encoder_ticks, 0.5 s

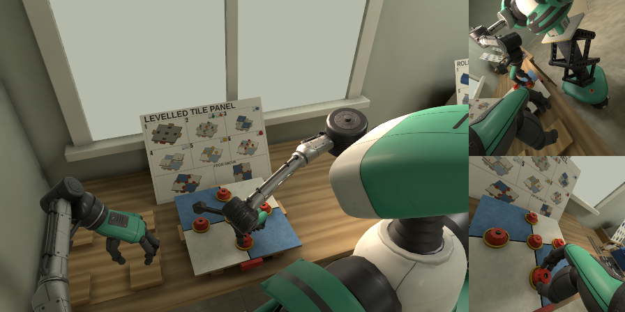R joints 106 -1 -104 99 77 -107 148, 399 59 85, 1 0 -100, 63 -77 0, 27, tips 17 24 124, 24 65 125, 6 69 125, -10 43 56, -22 42 51. L joints 106 70 -97 85 129 -97 -98, 439 340 157, 1 1 -100, 44 90 1, 42, tips 15 -18 124, 24 -75 126, 6 -75 125, -10 -40 66, -21 -39 60. Torso joints 248. Base. Camera -77 410 798, 67 -45 -60, -56 -83 0
3249,2040,864,3175,2924,835,3737,27,17,24,124,24,65,125,6,69,125,-10,43,56,-22,42,51,3256,2842,940,3020,3518,941,933,42,15,-18,124,24,-75,126,6,-75,125,-10,-40,66,-21,-39,60,248,0,0,2048

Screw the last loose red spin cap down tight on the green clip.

3315,2250,807,3423,2689,1201,3201,36,15,21,124,24,72,125,6,72,125,-10,41,63,-22,40,57,3256,2843,940,3021,3517,941,933,41,14,-18,124,24,-75,126,6,-75,125,-10,-41,66,-21,-39,60,248,0,0,2048
